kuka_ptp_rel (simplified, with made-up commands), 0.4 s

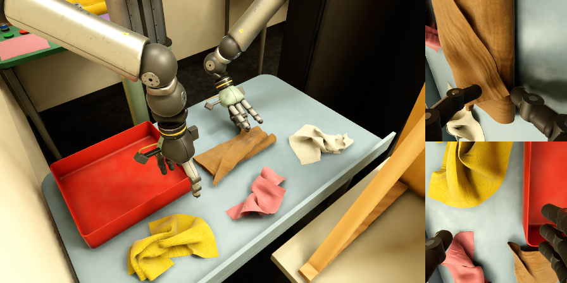R joints 73 38 -101 83 -64 -14 -47, 563 -238 141, 9 0 -100, -100 -1 -9, 95, tips 0 -57 145, 23 55 147, 0 55 147, -23 55 147. L joints 64 15 -139 99 -13 -73 138, 433 81 40, 67 0 -74, -73 20 -66, 30, tips 0 25 145, 23 -101 131, 0 -23 146, -23 -101 131. Torso joints 916. Base. Camera 974 -440 714, -58 41 -70, 60 80 -2

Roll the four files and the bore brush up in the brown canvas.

R: PTP_REL {A1 0.11, A2 0.08, A3 0.05, A4 0.19, A5 -0.15, A6 0.01, A7 0.11}
R: GRIP(95.5)
L: PTP_REL {A1 0.67, A2 -0.55, A3 0.11, A4 -0.20, A5 -2.59, A6 0.53, A7 2.56}
L: GRIP(30.7)
SET_torso({t1 -1.2})
